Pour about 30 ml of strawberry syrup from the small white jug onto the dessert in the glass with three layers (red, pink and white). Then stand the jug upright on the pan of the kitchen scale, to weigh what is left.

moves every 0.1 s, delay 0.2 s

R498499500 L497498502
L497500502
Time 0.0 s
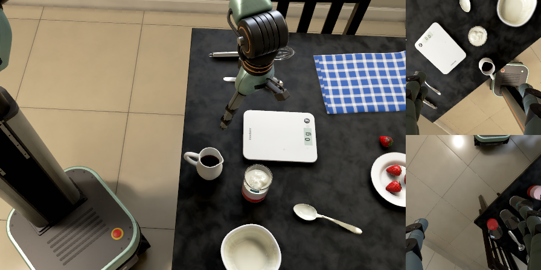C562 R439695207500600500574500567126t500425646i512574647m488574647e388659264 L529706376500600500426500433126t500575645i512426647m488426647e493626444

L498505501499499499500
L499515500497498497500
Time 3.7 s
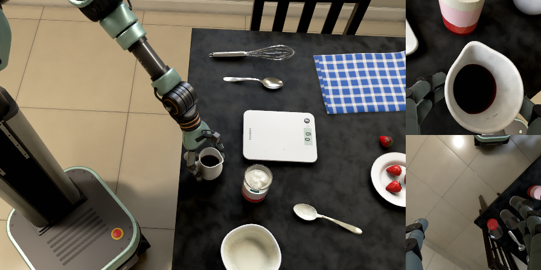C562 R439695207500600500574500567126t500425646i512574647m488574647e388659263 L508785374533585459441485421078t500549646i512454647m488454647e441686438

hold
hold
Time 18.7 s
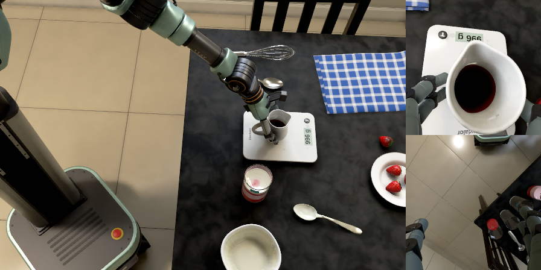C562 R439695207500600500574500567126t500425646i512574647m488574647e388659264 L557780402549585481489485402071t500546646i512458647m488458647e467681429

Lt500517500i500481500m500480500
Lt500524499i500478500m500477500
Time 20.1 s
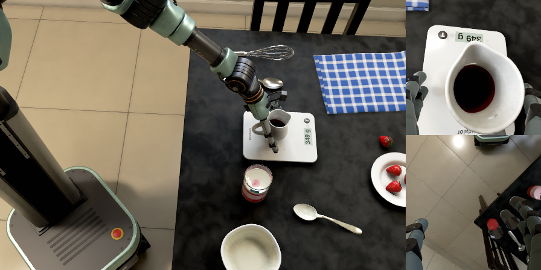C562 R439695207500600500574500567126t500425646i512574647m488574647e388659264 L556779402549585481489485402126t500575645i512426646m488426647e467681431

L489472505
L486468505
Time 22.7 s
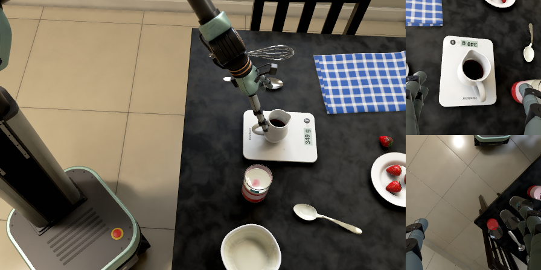C562 R439695207500600500574500567126t500425646i512574647m488574647e388659263 L547755406549585481489485402126t500575645i512426646m488426647e471653455

done
